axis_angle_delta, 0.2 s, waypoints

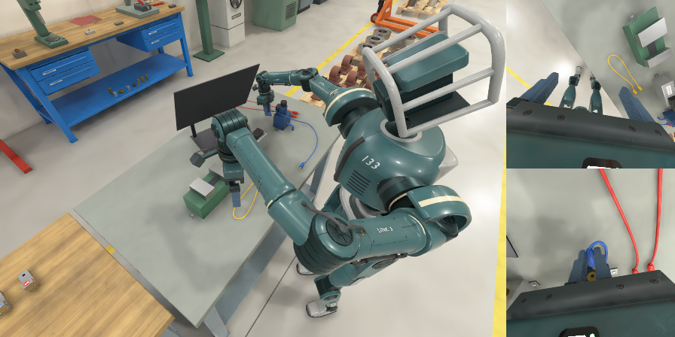R 245 -732 923, -14 12 -98, -67 -74 1, 14. L 475 30 1236, 0 0 -100, 0 -100 0, 110. Base. Camera 474 455 1777, -8 -66 -74, -99 12 -1

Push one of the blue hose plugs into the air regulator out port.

right position: 0.0 0.8 0.3; rotation: -0.33 -0.41 -0.85 0.1; gripper: 0.0
left position: 0.0 0.0 0.0
base: 0.0 0.0 0.0
